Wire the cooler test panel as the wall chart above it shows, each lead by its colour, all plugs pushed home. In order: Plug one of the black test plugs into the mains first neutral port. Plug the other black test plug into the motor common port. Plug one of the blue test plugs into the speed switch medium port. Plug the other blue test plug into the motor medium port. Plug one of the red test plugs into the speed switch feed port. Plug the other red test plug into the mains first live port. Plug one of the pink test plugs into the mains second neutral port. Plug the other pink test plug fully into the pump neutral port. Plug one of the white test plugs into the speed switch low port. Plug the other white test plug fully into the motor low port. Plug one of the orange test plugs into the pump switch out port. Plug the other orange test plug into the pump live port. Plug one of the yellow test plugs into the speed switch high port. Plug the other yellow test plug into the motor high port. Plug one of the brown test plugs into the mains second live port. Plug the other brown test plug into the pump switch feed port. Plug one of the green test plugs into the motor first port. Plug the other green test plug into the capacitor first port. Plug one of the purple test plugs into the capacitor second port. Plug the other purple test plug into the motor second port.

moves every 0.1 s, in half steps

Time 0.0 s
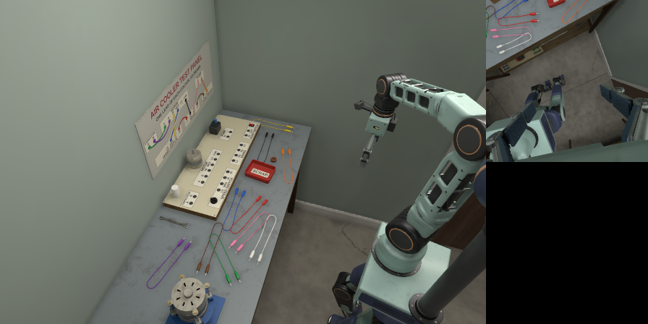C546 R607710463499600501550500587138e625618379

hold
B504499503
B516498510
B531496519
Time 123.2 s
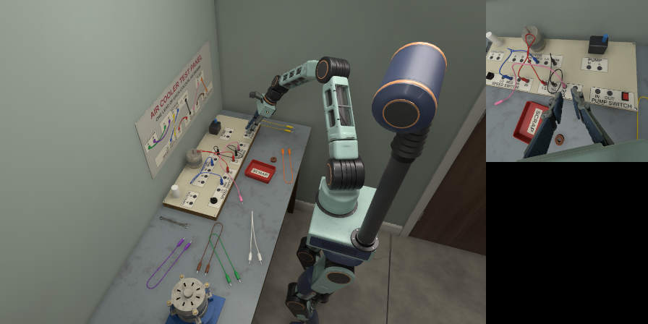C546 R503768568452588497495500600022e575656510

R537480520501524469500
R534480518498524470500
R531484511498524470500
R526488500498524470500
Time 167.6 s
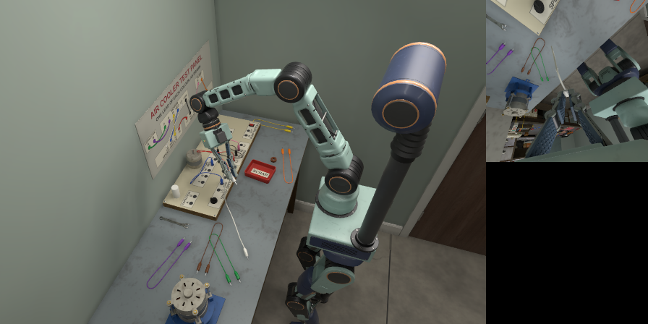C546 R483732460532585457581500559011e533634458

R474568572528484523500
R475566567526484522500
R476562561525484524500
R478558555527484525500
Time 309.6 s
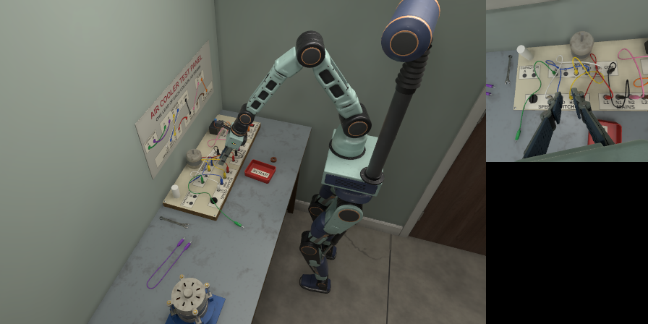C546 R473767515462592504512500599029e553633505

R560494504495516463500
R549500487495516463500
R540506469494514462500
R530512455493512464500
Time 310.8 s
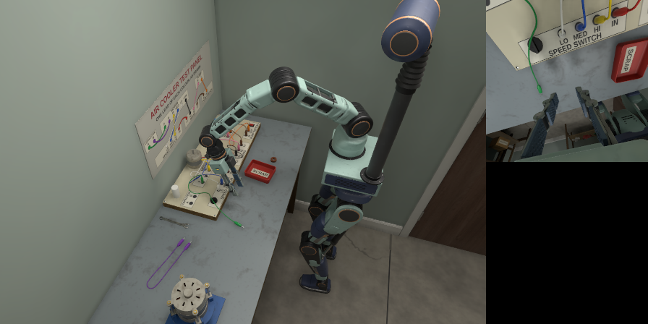C546 R487779477538591485539499592044e529660490

R494536400483512467500
R494540412482512469500
R495546425483512472500
R497546447485510476500
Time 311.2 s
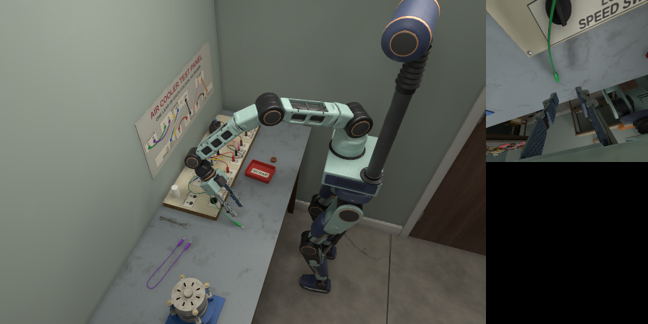C546 R486787458556577471546499589044e519684488

R498542474489508483500
R497532493492506490500
R498514499
hold
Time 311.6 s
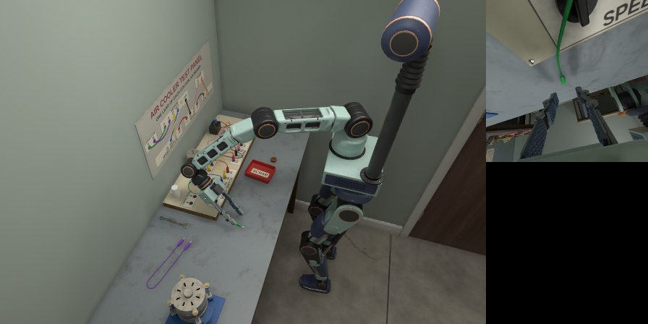C546 R486794454562570465549499587044e516698490

hold
hold
R499514502500504500478
R496528502499508502500
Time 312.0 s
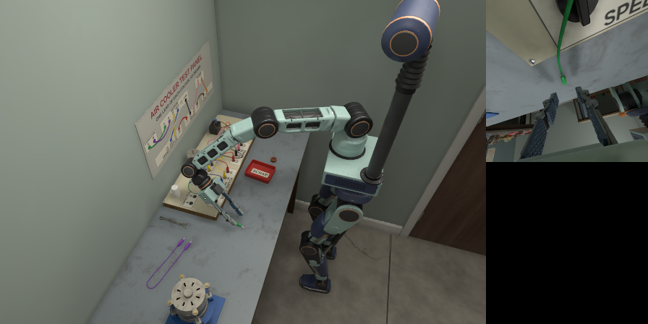C546 R486795454561570464550500586042e516698491

R496534502499508502500
R499530502
R500524500502502501500
R500520500
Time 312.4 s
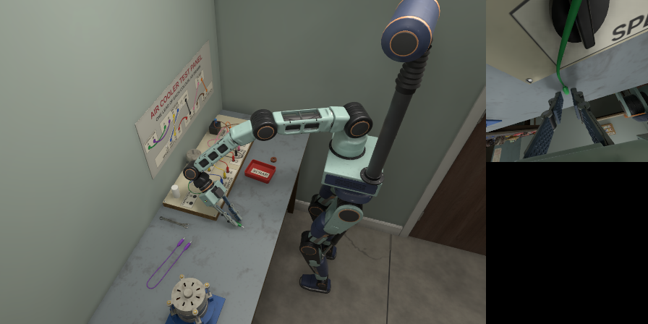C546 R485801455560571462554500584022e515702492

R500512500
hold
hold
R498500499500500500478
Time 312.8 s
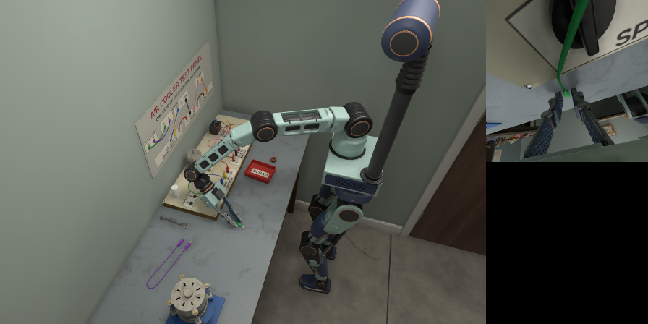C546 R485803455559571462554500584022e515703492

hold
R500500500
hold
hold
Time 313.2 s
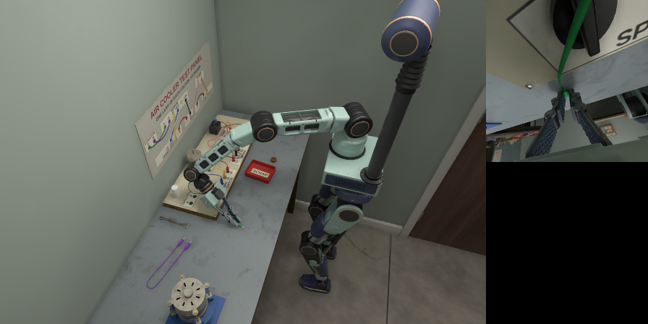C546 R485803454559571462554500584011e515703491

hold
hold
hold
R500474500
R500446500501500503500
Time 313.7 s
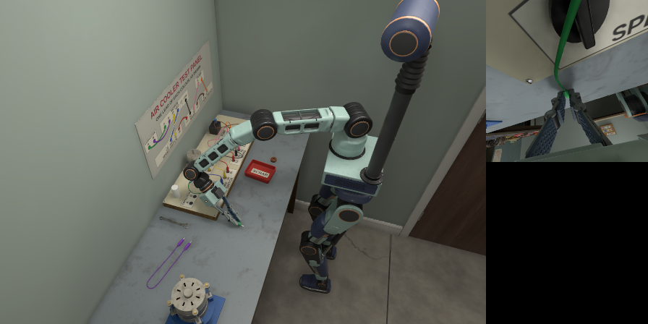C546 R485799454559571462554500584011e515701492

R500422500504500508500
R500414500510500514500
R497424501516502523500
R497438501520502528500
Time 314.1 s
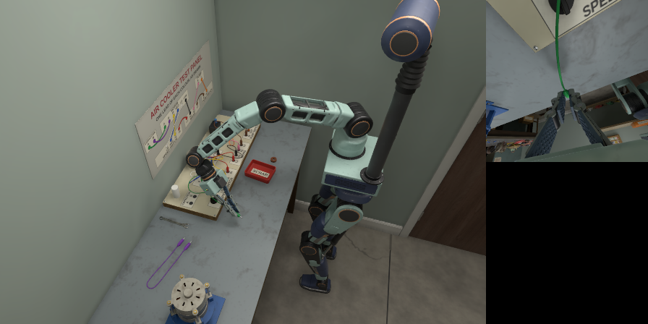C546 R485783455548581468555501583011e521678489

R497448501522502529500
R496452499521502530500
R494454501522502532500e564416461
R494454501523502530500e568426459
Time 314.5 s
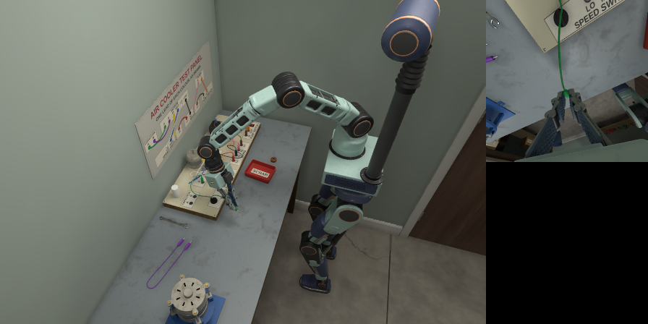C546 R484772455527594481557501582011e534657482

R494456501523504530500e568436463
R491458503522504529500e567444468
R484462506521504530500
R477470509523504530500
